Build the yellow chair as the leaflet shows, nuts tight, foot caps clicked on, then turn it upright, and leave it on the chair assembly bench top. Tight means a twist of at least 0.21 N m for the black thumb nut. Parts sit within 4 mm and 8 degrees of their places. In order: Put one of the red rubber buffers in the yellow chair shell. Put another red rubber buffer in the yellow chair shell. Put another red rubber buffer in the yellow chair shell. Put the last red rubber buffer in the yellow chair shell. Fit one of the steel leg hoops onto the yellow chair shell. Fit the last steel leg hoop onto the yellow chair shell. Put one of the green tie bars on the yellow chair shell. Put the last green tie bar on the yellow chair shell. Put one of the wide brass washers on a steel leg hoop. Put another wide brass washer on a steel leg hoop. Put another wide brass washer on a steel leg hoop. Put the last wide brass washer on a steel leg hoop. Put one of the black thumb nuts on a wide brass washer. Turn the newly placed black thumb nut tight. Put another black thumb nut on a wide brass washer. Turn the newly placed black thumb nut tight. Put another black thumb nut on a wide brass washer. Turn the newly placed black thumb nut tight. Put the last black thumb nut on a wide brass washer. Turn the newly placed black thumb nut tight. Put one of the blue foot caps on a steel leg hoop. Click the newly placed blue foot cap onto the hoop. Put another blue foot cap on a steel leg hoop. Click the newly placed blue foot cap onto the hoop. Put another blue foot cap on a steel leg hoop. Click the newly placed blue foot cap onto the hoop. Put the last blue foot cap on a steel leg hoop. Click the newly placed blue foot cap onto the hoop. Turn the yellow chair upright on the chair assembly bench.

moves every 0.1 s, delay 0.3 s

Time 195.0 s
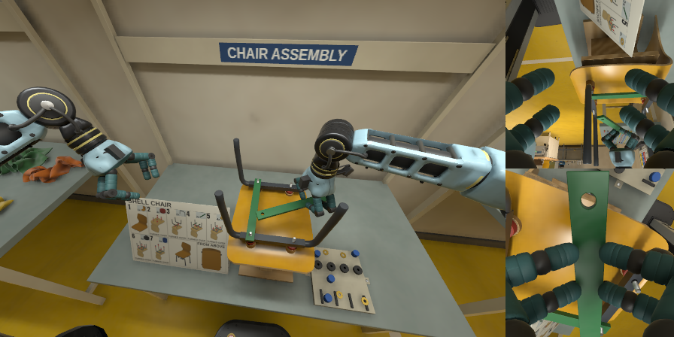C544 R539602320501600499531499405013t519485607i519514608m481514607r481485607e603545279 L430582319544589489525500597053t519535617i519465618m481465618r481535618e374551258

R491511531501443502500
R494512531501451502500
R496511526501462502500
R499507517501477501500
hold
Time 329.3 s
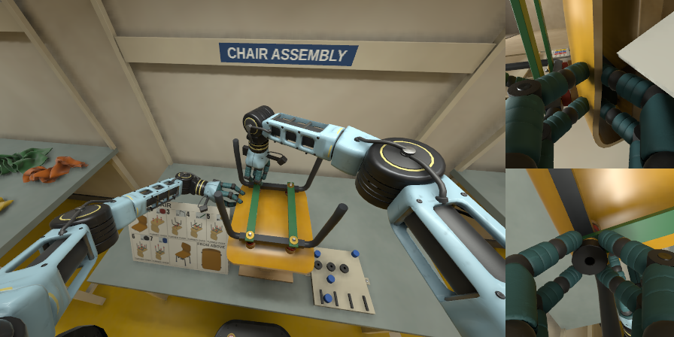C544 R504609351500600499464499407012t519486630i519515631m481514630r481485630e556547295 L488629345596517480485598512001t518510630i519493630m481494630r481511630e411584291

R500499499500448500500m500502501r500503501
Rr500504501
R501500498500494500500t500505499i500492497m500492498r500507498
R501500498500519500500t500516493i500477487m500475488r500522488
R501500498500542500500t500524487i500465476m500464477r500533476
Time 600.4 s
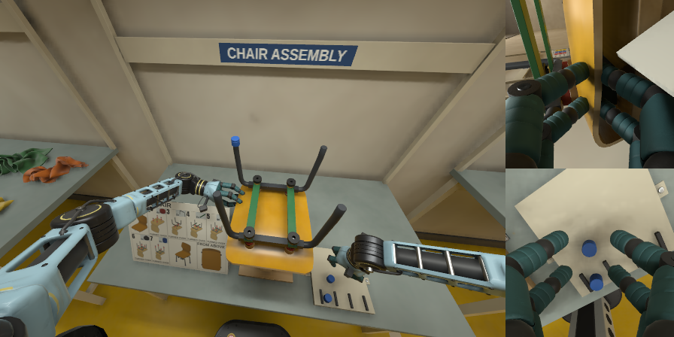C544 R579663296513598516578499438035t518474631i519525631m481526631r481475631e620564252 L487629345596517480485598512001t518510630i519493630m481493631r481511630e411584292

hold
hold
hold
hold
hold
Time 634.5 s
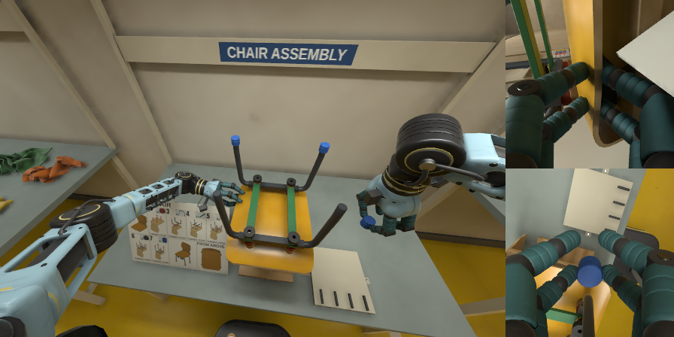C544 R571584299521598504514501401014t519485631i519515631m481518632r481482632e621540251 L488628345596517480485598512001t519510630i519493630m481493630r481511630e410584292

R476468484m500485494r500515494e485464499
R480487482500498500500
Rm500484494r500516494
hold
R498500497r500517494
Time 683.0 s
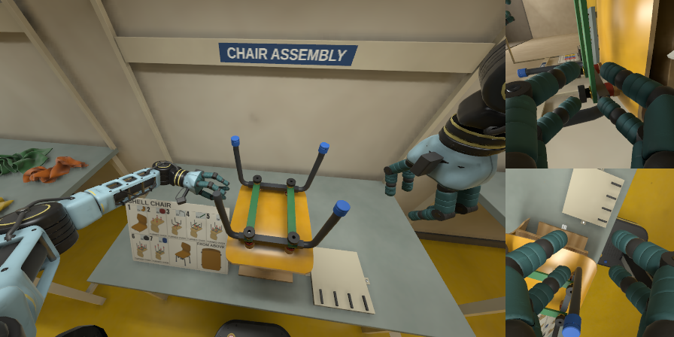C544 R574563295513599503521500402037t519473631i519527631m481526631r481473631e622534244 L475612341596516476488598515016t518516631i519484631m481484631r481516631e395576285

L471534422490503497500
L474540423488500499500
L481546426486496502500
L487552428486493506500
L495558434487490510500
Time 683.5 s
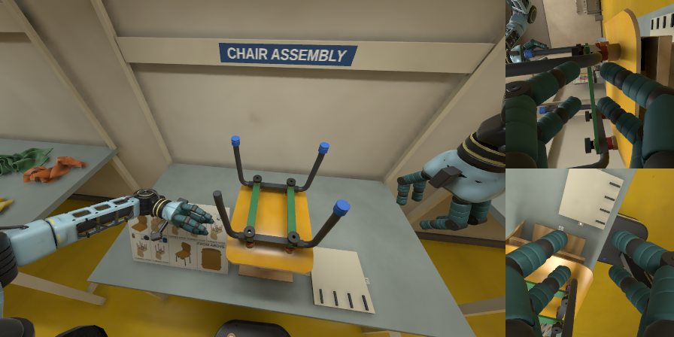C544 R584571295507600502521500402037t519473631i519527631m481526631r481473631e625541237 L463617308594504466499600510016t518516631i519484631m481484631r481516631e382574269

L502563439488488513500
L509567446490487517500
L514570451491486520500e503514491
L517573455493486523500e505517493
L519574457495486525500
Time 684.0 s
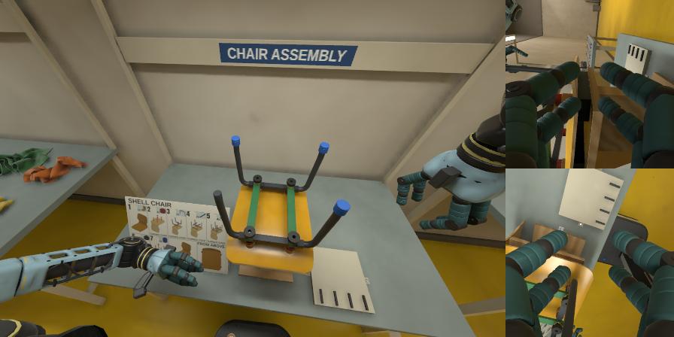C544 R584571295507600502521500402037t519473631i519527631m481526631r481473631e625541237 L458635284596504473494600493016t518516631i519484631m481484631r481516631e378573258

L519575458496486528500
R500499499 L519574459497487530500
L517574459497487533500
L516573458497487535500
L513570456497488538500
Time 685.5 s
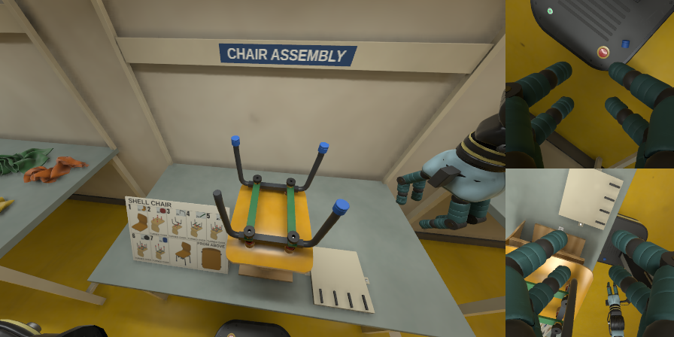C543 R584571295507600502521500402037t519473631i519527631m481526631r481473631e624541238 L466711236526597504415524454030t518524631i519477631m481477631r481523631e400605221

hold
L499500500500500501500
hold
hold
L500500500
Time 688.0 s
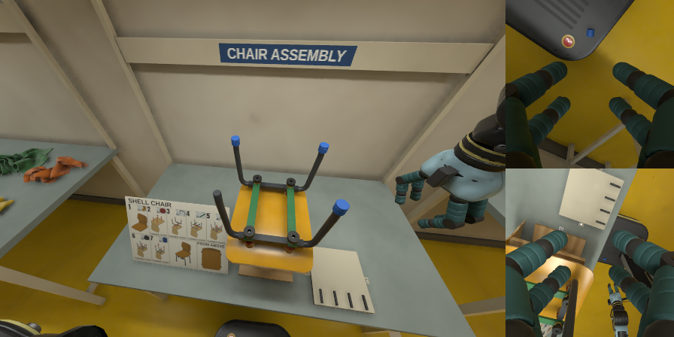C543 R583571295507600502521500402037t519473631i519527631m481526631r481473631e624541238 L461713232500600500415500448038t518527631i519473631m481473631r481527631e405608219

R499530499e500528500 L500530500e502528500
R499533499e500530499 L500533500e503530500
R499532499e500530499 L499533500e502530500
R500531500e500530500 L499532500e501530500
R500529500e500529500 L499530500e500529500
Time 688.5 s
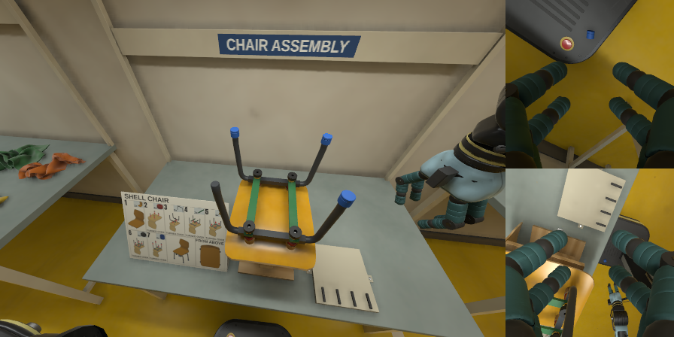C543 R583571295507600502521500402037t519473631i519527631m481526631r481473631e624542238 L461713232500600500415500448038t518527631i519473631m481473631r481527631e405609219

R499529499e500529500 L500529500e500529500
R499529499e500529500 L500529499e500529500
R499529499e500529500 L500529499e500529500
R499528499e500529501 L500528499e500529500
R499528499e500529500 L500529500e500529500
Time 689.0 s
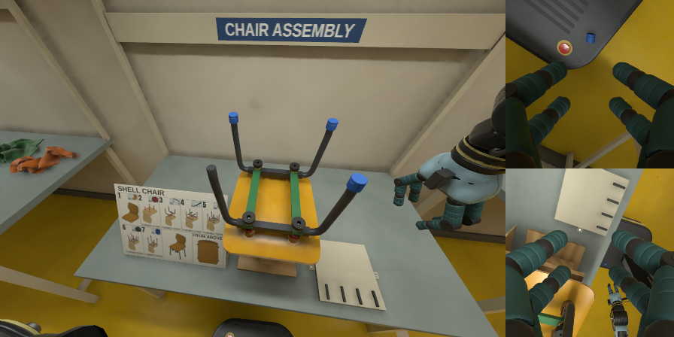C543 R583573295507600502521500402037t519473631i519527631m481526631r481473631e624541237 L461715232500600500415500448038t518527631i519473631m481473631r481527631e406608219

R499527499e500529501 L500528500e499529500
R500529500e500529500 L499530500e500529500
R500528500e500528500 L499529500e500528500
R499528500e500527500 L499528500e500528500
R499526499e500528501 L500527500e499528500
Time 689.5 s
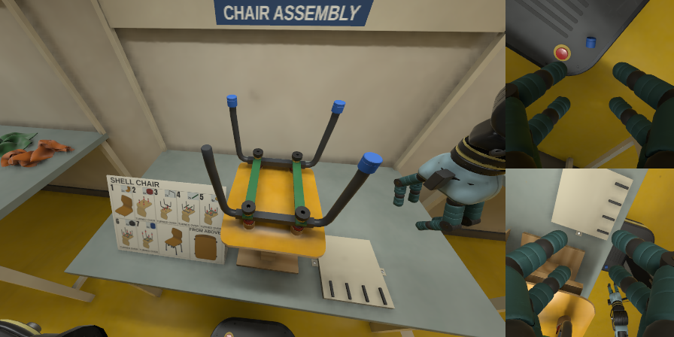C543 R583573295507600502521500402037t519473631i519527631m481526631r481473631e625541237 L461715232500600500415500448038t518527631i519473631m481473631r481527631e406608219

R499528499e500529501 L500528500e499529500
R499529499e500530500 L500530499e500530500
R499529499e500529500 L500529499e500529500
R499527499e500528500 L500528499e500528500
R499528499e500528500 L500528500e500528500
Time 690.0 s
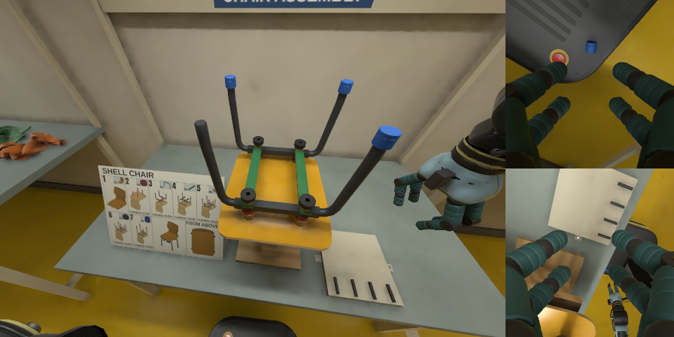C543 R583572295507600502521500402037t519473631i519527631m481526631r481473631e624542238 L461715233500600500415500448038t518527631i519473631m481473631r481527631e406610220

R500528500e500528500 L499529500e500528500
R500528500e500528501 L499528500e499528500
R500528500e500529500 L499529500e500528500
R499528499e500528500 L500528500e500528500
R499527499e500528500 L500528500e500528500
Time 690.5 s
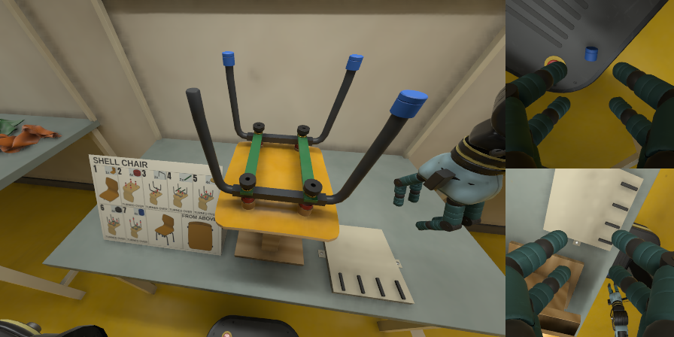C543 R583573295507600502521500402037t519473631i519527631m481526631r481473631e625541237 L461715232500600500415500448038t518527631i519473631m481473631r481527631e406609220

R499527499e500528500 L500527500e500528500
R499527499e500528501 L500527500e499528500
R499528500e500528501 L500528499e500528500
R499527500e500527501 L500528499e500528500
R500527500e500527500 L500528500e500527500
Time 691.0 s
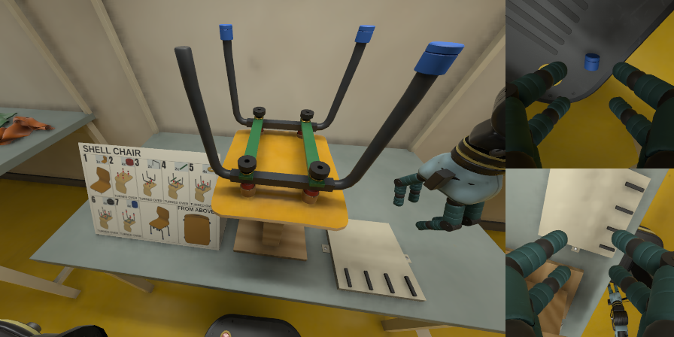C543 R583573295507600502521500402037t519473631i519527631m481526631r481473631e625541237 L461715232500600500415500448038t518527631i519473631m481473631r481527631e406609220

R500525499e500526500 L500525500e499526500
R500522499e500525501 L499522500e497525499
R499517499e499522502 L499517500e496521499
R499512499e499515502 L499513500e497516499
hold
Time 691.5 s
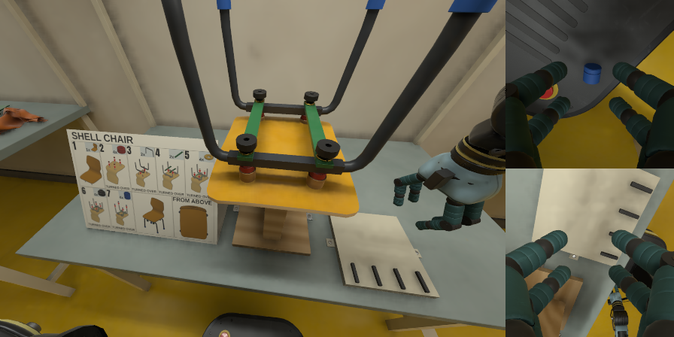C543 R583573295507600502521500402037t519473631i519527631m481526631r481473631e625541238 L461715232500600500415500448038t518527631i519473631m481473631r481527631e406609220

hold
hold
hold
hold
L499508499500503500500
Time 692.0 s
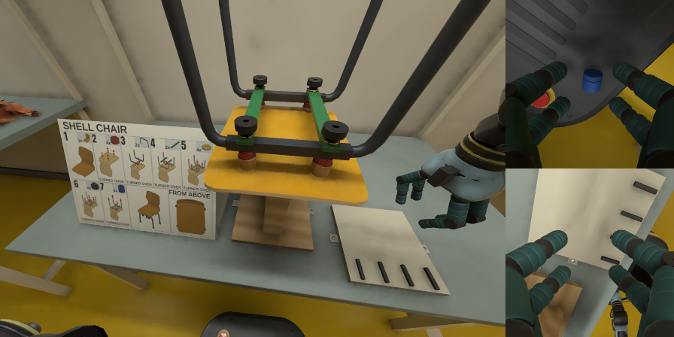C543 R583571295507600502521500402037t519473631i519527631m481526631r481473631e624540238 L461713232500600500415500448038t518527631i519473631m481473631r481527631e405608219

L497515498500505500500
L496521497500507500500
L496522498500507500500
L497521498500506500500
L498518499
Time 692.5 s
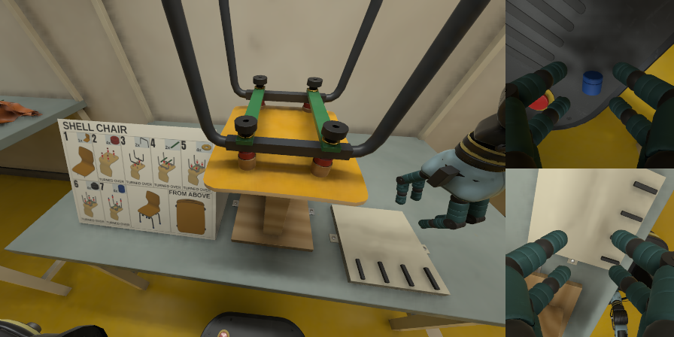C543 R583571295507600502521500402037t519473631i519527631m481526631r481473631e624540238 L461714232500600500414500449038t518527631i519473631m481473631r481527631e406608220

L499516499
L500513500t500494500i500506500m500506500r500494500
L500510500t500488500i500512500m500512500r500488500
Lt500498500i500502500m500502500r500498500
Lt500494498i500510497m500510497r500490497
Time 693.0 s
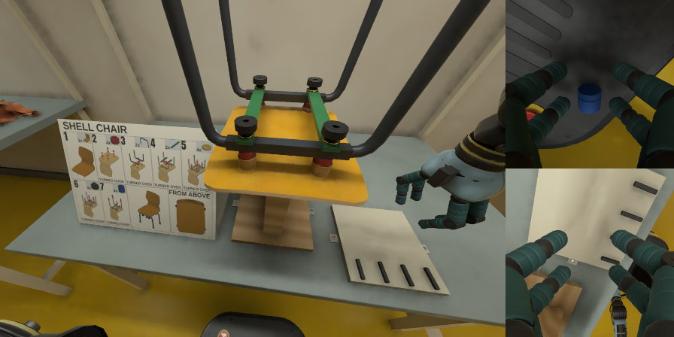C543 R583571295507600502521500402037t519473631i519527631m481526631r481473631e624540238 L460723232500600500410500456038t518527631i519473631m481473631r481527631e410611221

Lt500499500i500502500m500502500r500498500
Lt500492498i500510497m500510497r500489497
Lt500489497i500515495m500518494r500482494
Lt500487495i500519492m500522491r500477491
Li500513494
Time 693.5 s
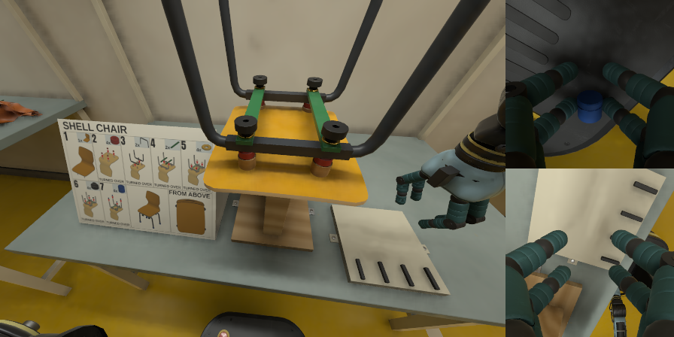C543 R583571295507600502521500402037t519473631i519527631m481526631r481473631e624540238 L460725232500600500410500456018t518518630i519483630m481481630r481519631e411612222

L500497500t500497498i500506497m500520491r500479491
L500490500t500503501i500497501m500512496r500488496
L500483500t500508503i500489504m500503499r500497499
L499478500
L499476499t500501500i500499500m500510496r500489496
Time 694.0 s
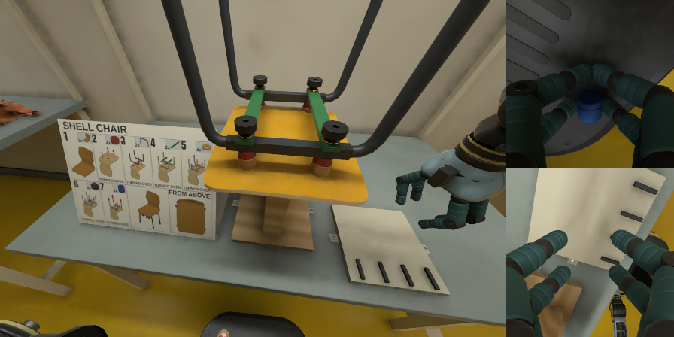C543 R583571295507600502521500402037t519473631i519527631m481526631r481473631e624540238 L460725232500600500410500456000t518508627i519496626m481483630r481518631e411612222

L500476499t500492497i500511496m500518493r500481493
L500481499t500489496i500515493m500522491r500478490
L500488500t500493497
Lt500499499i500503498m500517493r500482492
Lt500505502i500493503m500507498r500492497
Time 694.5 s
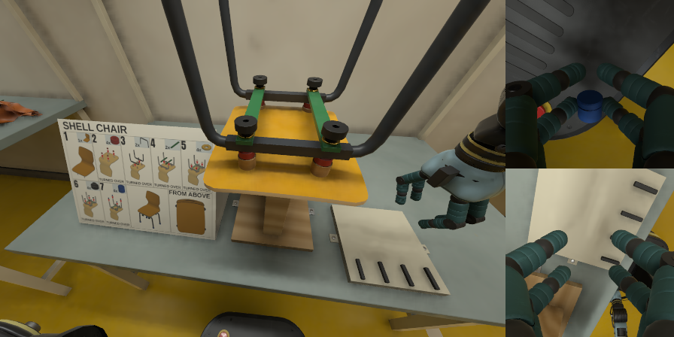C543 R583571295507600502521500402037t519473631i519527631m481526631r481473631e624540238 L459717232500600500410500456004t518512628i519491628m481482630r481518631e406609221

Lt500508503i500489504m500503499r500497499
hold
Lt500499499i500501499m500511496r500488496
R499498500 L500498500t500491496i500513494m500520492r500480492
R499494500e500495501 L500494500t500489496i500516493m500522491r500478491e499495501
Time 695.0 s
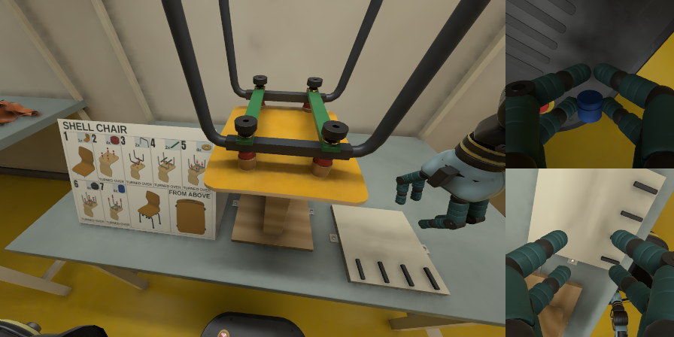C543 R583571295507600502521500402037t519473631i519527631m481526631r481473631e624540238 L460714232500600500410500456005t518512629i519491628m481482631r481518631e404608220

R499489500e500490501 L500490499i500511495e499489502
R500484500e500484500 L500485499t500499500i500502499m500517493r500482493e500484501
R500479499e500479500 L500480499t500505502i500493503m500507498r500492497e500479501
R500474499e500475500 L500475500t500508503i500489504m500503499r500496499e499475500
R499470499e500472501 L500470500t500505502i500493503m500506498r500493498e498472500
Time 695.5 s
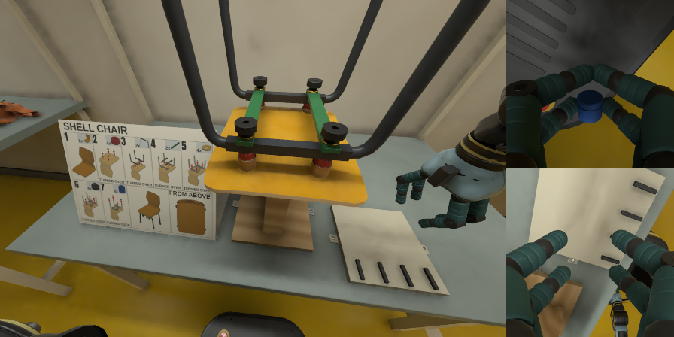C543 R583570295507600502521500402037t519473631i519527631m481526631r481473631e624540238 L460714232500600500410500456000t518508627i519496625m481483630r481518631e404608220

R499467500e499470502 L500467500t500497499i500504499m500514495r500485495e497470499
R499467500e499470502 L499467500t500490496i500514494m500522491r500478491e497470499
R500469499e500471501 L499470500e498471499
R500471499e500472500 L499472500m500521491e499472500
R500472499e500472500 L500473500t500501500i500499500m500514494r500486494e500472500
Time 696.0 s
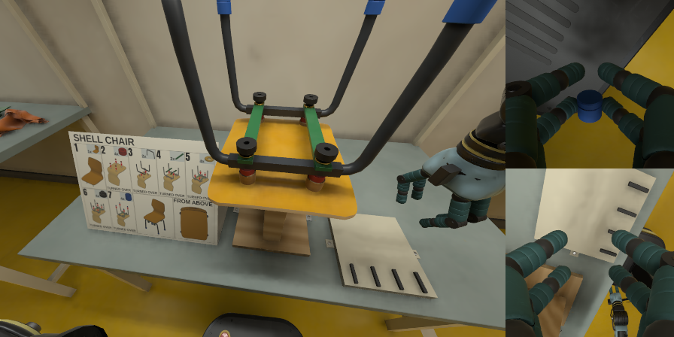C543 R583570295507600502521500402037t519473631i519527631m481526631r481473631e624540238 L460713232500600500410500456008t518513629i519489628m481482631r481518631e404607221

R499471499e500472501 L500472500t500507503i500490504m500504499r500496499e500472500
R499472500e500472501 L500473500t500508503i500489504m500503499r500497499e500472500
R499471500e500472501 L500472500t500504501i500494502m500506498r500493498e499472500
R499472500e500472500 L500472499t500495498i500506498m500514495r500485495e499472500
R499472499e500472500 L500472499t500489496i500515494m500521492r500479491e500472500
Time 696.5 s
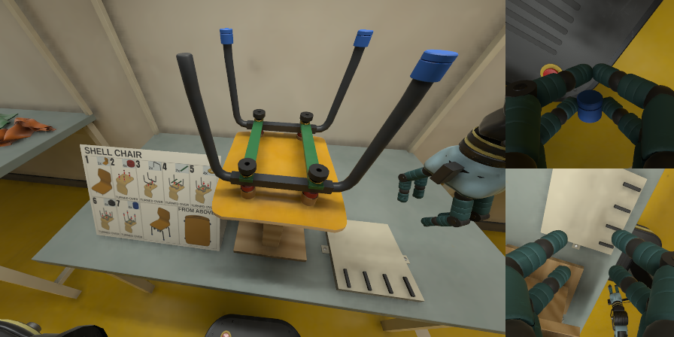C543 R583569295507600502521500402037t519473631i519527631m481526631r481473631e624540238 L460712232500600500410500456001t518510628i519494627m481482630r481518631e403607220

R499473499e500472500 L500473499t500491496i500514493m500521491r500479490e500472500
R499473499e500473500 L499474500t500496498i500508496r500479491e501472500
R500472499e500472500 L500472500t500501500i500501499m500515494r500484494e500471500
R500471499e500471500 L500472500t500507502i500491503m500505498r500494498e500471500
R500470499e500471500 L500470500t500508503i500489504m500503499r500497499e499470500
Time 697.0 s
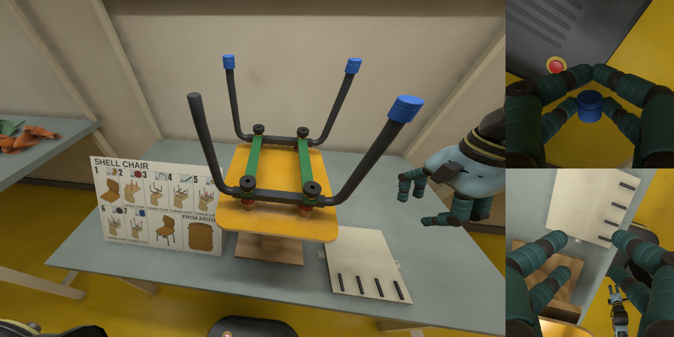C543 R583569295507600502521500402037t519473631i519527631m481526631r481473631e624540238 L460712231500600500410500456000t518508627i519496626m481483630r481518631e403607220

R499471499e500471500 L500471500t500505502e500471500
R499470500e500470501 L499470500t500498500i500501500m500510497r500491497e499470500
R499471500e500470500 L499472500t500492497i500511495m500518493r500482493e500471500
R499470500e500471501 L499471500t500489496i500516493m500522491r500478491e499471500
R499472499e500472500 L500472499i500512494e500472500
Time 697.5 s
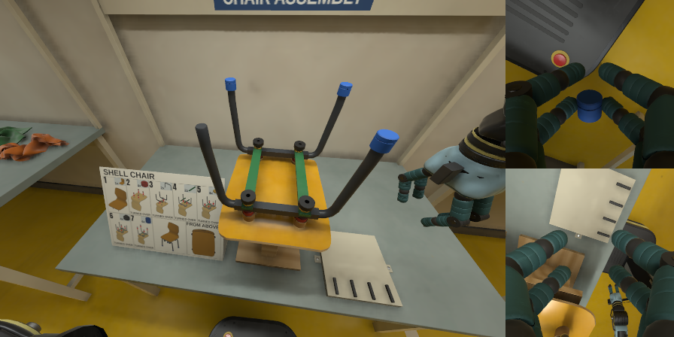C543 R583569295507600502521500402037t519473631i519527631m481526631r481473631e624539238 L460712232500600500410500456010t518515630i519488629m481481631r481518631e403606220

R499471499e500472500 L500472499t500497498i500506497m500520491r500479491e500472500
R499472499e500472500 L500472499t500501500i500501500m500515494r500484494e500472500
R500471499e500472500 L500472500t500507502i500491503m500505498r500494498e500472500
R500472499e500472500 L500472500t500508503i500489504m500503499r500497499e500472500
R500472499e500472500 L499472500t500504502i500493503m500506498r500494498e500471500
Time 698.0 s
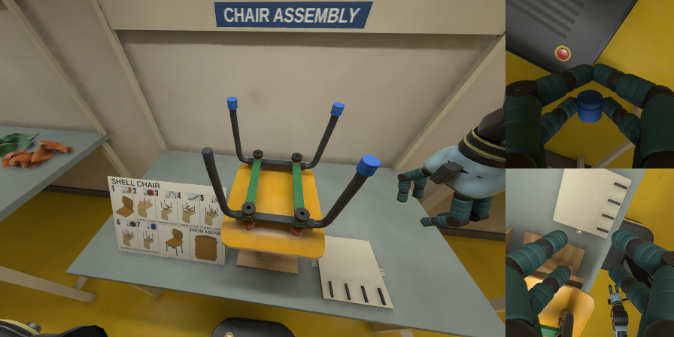C543 R583569295507600502521500402037t519473631i519527631m481526631r481473631e624540238 L460712232500600500410500456000t518508627i519496626m481483630r481518631e403607220

R499471500e500471501 L499471500t500495499i500505498m500514495r500486495e500470500
R499470500e500470501 L499471500t500489496i500515493m500522491r500478491e500470500
R499470499e500470501 L500471500t500490496e500470500
R499471499e500470500 L500471499t500495497i500508496e500471500
R499473499e500471500 L500473499t500501500i500500501m500515494r500485494e501472500
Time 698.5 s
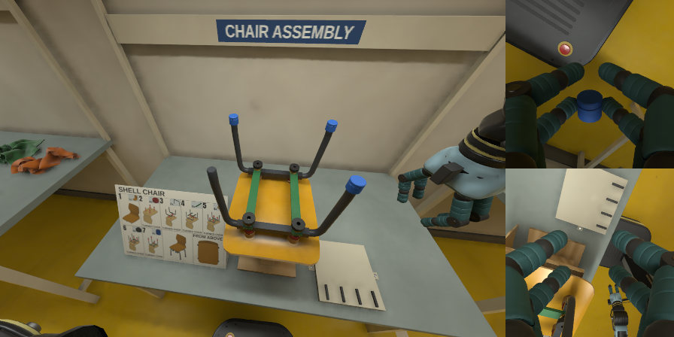C543 R583569295507600502521500402037t519473631i519527631m481526631r481473631e624540238 L460712232500600500410500456008t518514629i519489629m481482630r481518631e403607220

R499476499e500473499 L500476499t500508503i500490504m500505499r500495499e502473500
R499480499e500477499 L500481500t500508503i500489504m500503499r500497499e503477500
R499486499e500483499 L499486500t500504501i500494502m500507498r500493498e502483500
R499491499 Lt500495498i500506497m500514495r500485494
Lt500489495i500516493m500522491r500478490
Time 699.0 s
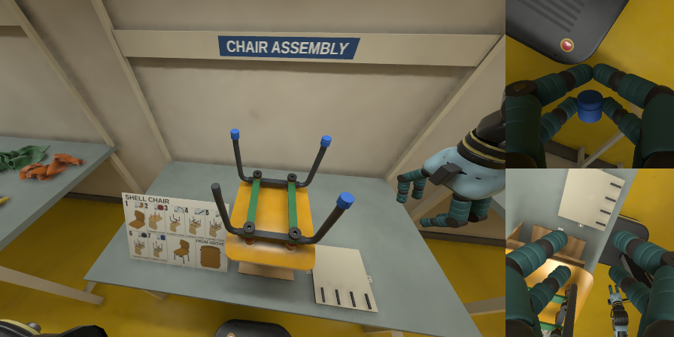C543 R583570295507600502521500402037t519473631i519527631m481526631r481473631e624539238 L460713232500600500410500456000t518509628i519495626m481483630r481518631e404606220

Lr500478490
Lt500495498i500508496m500521491r500479491
Lt500500501i500500501m500515494r500485494
Lt500507503i500490504m500505499r500495499
Lt500508503i500488504m500503499r500497499
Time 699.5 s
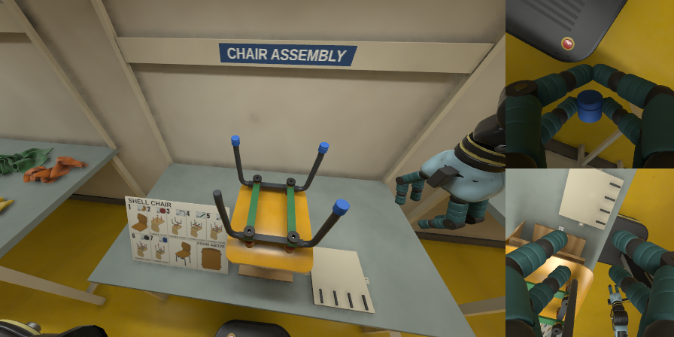C543 R583571295507600502521500402037t519473631i519527631m481526631r481473631e624540238 L459714232500600500410500456000t518508627i519496626m481483631r481518630e404608220

L499497500499498500500t500503501i500495501m500508497r500492497
L497491503495491501500t500495498i500507497m500515494r500484494
L493482507489483502500t500489496i500515493m500521491r500478491
L488471513481473504500t500491496i500513494m500521491r500478491
L484461520475465504500t500496498i500507497m500520491r500480491
L482452530471461504500t500501500i500500501m500515494r500485494
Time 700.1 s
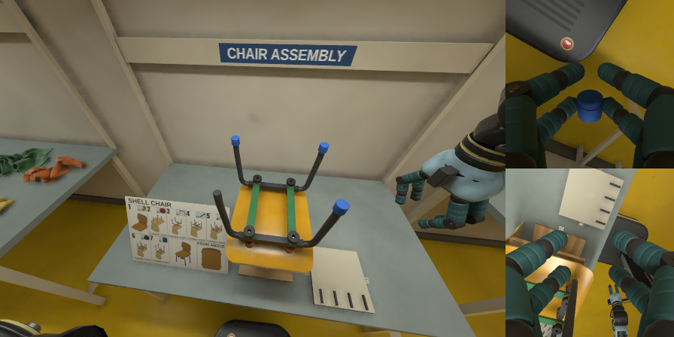C543 R583571295507600502521500402037t519473631i519527631m481526631r481473631e624540238 L459713232499600499411499454007t518513629i519489628m481482631r481518631e404607221

L482447539471461501500t500507503i500490504m500504499r500496499
L485445548473464498500t500507503i500489504m500503499r500497499
L488445555477468496500t500503501i500495501m500508497r500492497
L491446560482472494500t500495498i500507497m500515494r500484494
L494447562487475492500t500490496i500515493m500522491r500478491
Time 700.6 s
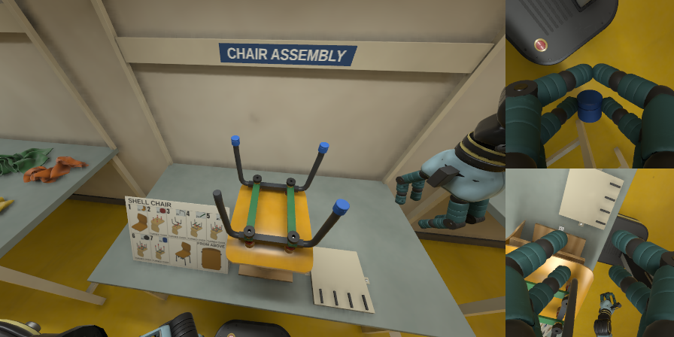C543 R583571295507600502521500402037t519473631i519527631m481526631r481473631e624540238 L454701238500596472436479427000t518509628i519495626m481482631r481518631e397604226

L495448562491478491500t500491496
R500499499 L496448562494480490500t500496498i500507497m500520491r500480491
L497447561496482490500t500501500i500500501m500515494r500485494
L498446560497483489500t500507503i500490504m500504499r500495499
L499444558499485488500t500507503i500489504m500503499r500497499
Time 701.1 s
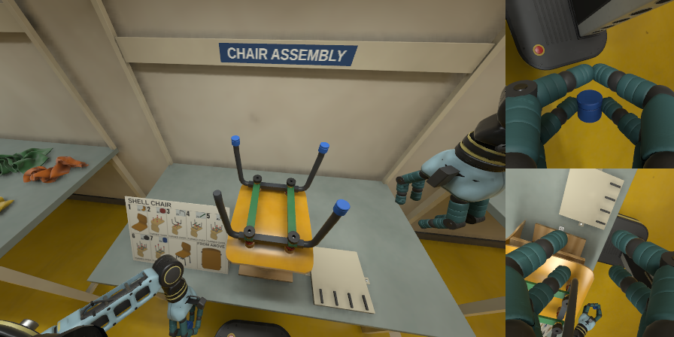C544 R583571295507600502521500402037t519473631i519527631m481526631r481473631e624540237 L451677262525584451469459414000t518508627i519496625m481483630r481517630e392601234

L500442556500486487500t500503501i500495502m500508498r500492498
L501439553502487486500t500495498i500507497m500516494r500484494
L502437550503488485500t500490496i500515493m500522491r500478491
L503435546504489484500t500491496
L505433543504491483500t500496498i500506497m500520491r500480491
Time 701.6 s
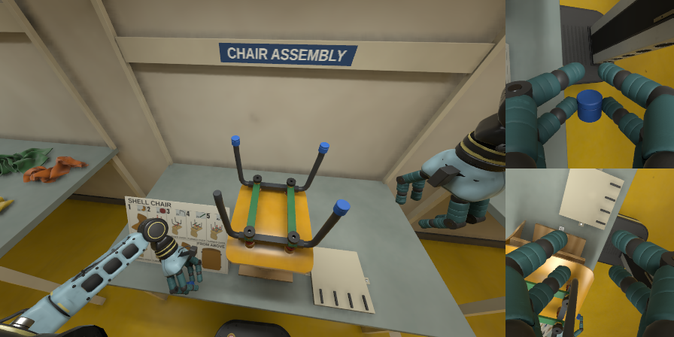C544 R583571295507600502521500402037t519473631i519527631m481526631r481473631e625540237 L451656285547577456483459410010t518514630i519488629m481482631r481518631e391600242

L506430539505492482500t500501501i500499501m500514495r500486495
L508428535505493481500t500507503i500490504m500504499r500496499
L509426530506494479500t500507503i500490504m500503499r500497499
L511425525506496478500t500503501i500495502m500507498r500493498
L512424519507498477500t500496498i500505498m500514495r500486495
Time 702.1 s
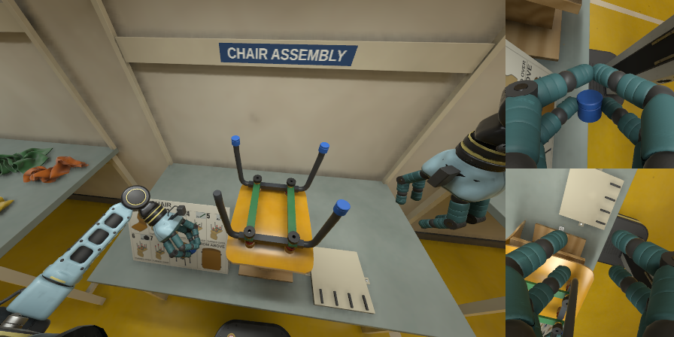C544 R583571295507600502521500402037t519473631i519527631m481526631r481473631e625540237 L453630304567567467488466407000t518509628i519496626m481483631r481518631e392600250

L513423513507499477500t500491496i500513494m500520492r500480492e513505520
L515423506507501476500
L517422499506503475500t500497498i500506497m500518492r500482492
L518423492506505474500t500502501i500498501m500512495r500488495
L519423488506506474500t500508503i500489504m500503499r500497499
